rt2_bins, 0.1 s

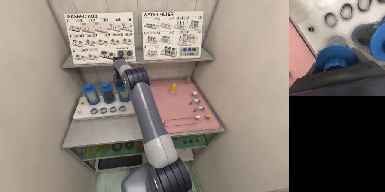R 699 -27 148, 0 0 -100, 42 91 0, 92. Base. Camera 16 119 738, 64 -30 -70, -43 -90 0

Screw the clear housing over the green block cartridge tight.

0 128 128 128 128 127 87 57 128 128 128
